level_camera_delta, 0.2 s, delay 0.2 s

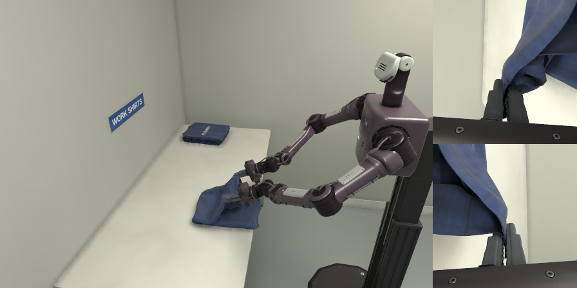R 76 941 1399, -88 42 20, -41 -91 9, 3. L 25 940 1191, -89 42 20, 41 91 -9, 4. Base. Camera 1909, -2 47 88, 100 4 0

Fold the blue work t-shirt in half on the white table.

R543546490500500500497 L543548489500500500498 B500500500
